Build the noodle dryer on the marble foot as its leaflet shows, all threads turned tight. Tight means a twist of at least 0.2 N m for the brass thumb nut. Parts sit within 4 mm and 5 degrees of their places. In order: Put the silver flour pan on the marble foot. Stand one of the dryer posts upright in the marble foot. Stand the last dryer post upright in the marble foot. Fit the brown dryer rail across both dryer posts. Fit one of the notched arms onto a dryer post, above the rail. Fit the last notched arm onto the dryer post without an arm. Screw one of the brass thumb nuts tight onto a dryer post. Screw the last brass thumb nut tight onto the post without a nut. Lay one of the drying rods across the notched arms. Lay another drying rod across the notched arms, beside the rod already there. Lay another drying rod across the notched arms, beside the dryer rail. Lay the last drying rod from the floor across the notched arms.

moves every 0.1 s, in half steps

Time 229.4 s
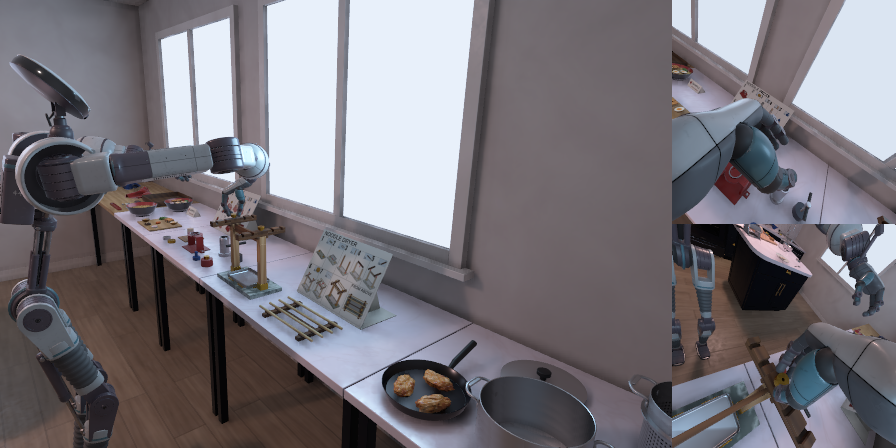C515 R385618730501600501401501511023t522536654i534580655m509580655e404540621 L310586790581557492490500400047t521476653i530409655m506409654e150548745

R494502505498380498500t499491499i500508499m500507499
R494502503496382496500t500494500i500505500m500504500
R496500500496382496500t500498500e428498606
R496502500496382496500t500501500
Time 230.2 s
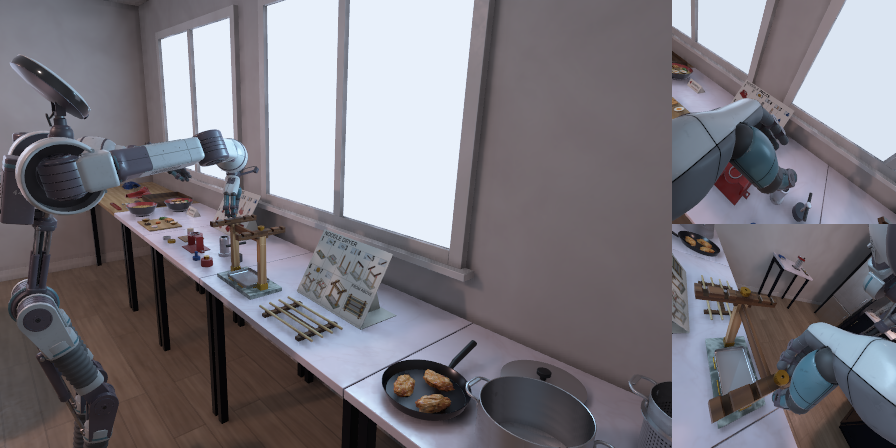C515 R384618732500600501499501400035t521530653i534585655m509585655e383537652 L310586791582557492490500400047t521476653i530409655m506409654e150548745

R498498496498382496500
R500500496500380496500e509440473
R504500496500380498500
R502500496500382498500
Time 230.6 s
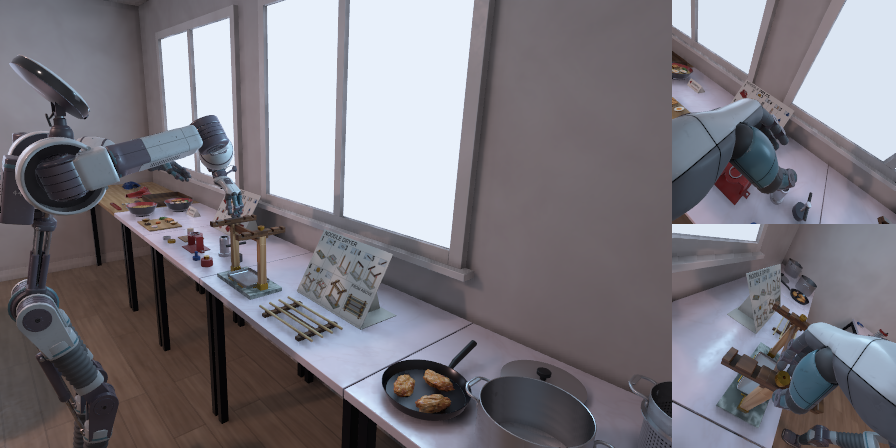C515 R383618731500600499574499432035t521530653i534585655m509585655e384525648 L310586790582557492490500401047t521476653i530409655m506409654e150548745

R502500496500382498500e541460429
R502498496502382498500
R502500496502380500500
R502500496502380500500
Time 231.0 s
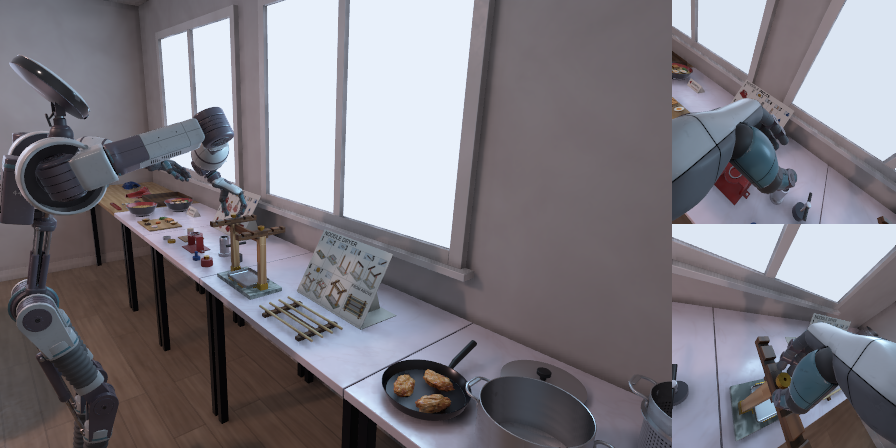C515 R384618731501600499600499509035t521530653i534585655m509585655e392518632 L310586790582557492490500401047t521476653i530409655m506409654e150548745

R502500496502380500500e553486390
R502498496502386502500
R502498496502404502500
R502502496502428502500
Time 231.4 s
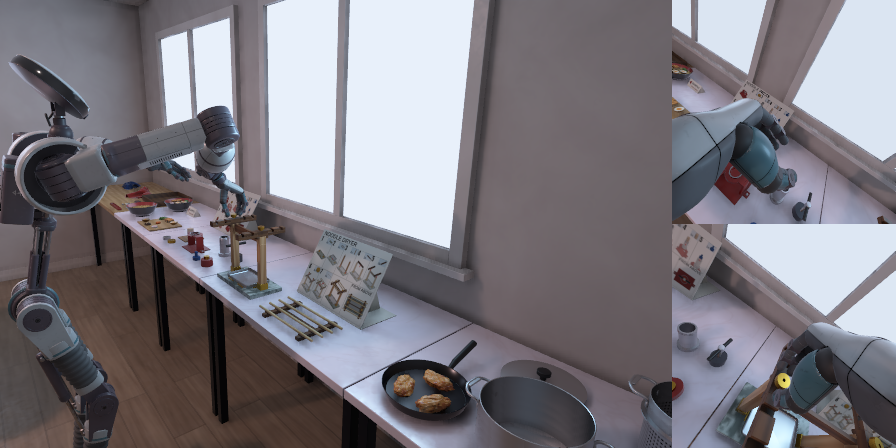C515 R384618730502600499568500573034t521530653i534585655m509585655e402517613 L310586790582557492490500401047t521476653i530409655m506409654e150548745

R502502498502460502500
R500500500
hold
hold
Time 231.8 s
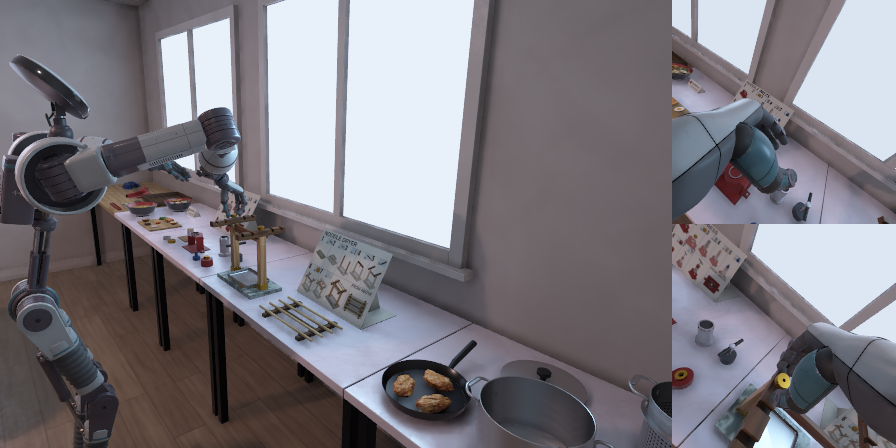C515 R384618730501600500560499580034t521530653i534585655m509585655e404518608 L310586791582557492490500400047t521476653i530409655m506409654e150548745

hold
hold
R502502498
R502504498
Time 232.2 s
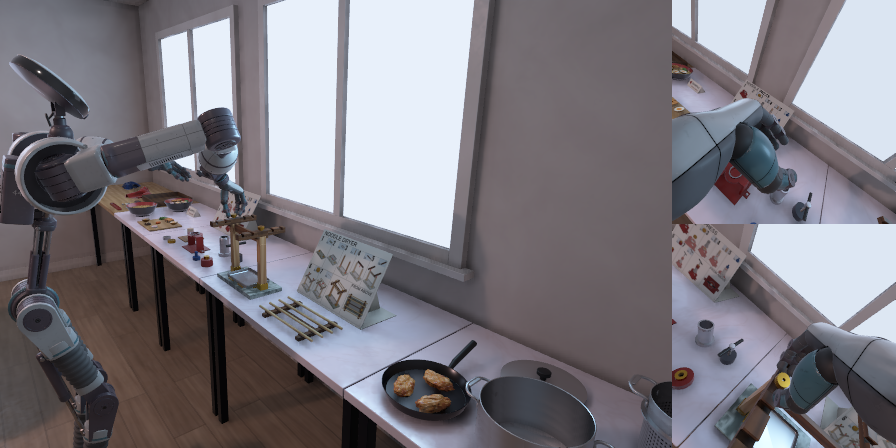C515 R384618730501600500560499580034t521530653i534585655m509585655e404518607 L310586790582557492490500400047t521476653i530409655m506409654e150548745

hold
hold
hold
Rt500502500i500498500m500498500
Rt500505500i500495500m500495500
